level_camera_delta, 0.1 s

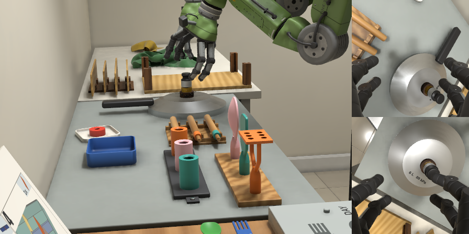R 52 267 1755, 0 100 1, -75 1 -67, 69, tips 18 -47 147, 18 39 147, -18 39 147, -18 -39 147. L 14 274 1571, -43 89 15, -57 -39 72, 96, tips 18 57 147, 18 -55 147, -18 -55 147, -18 54 147. Base. Camera 1236, -1 26 97, 100 4 0

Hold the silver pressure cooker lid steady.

R494504492500517501481t500509500i500488500m500488500r500512500 L516509515520479516499t500500499i500498500m500498500r500503500 B500500500
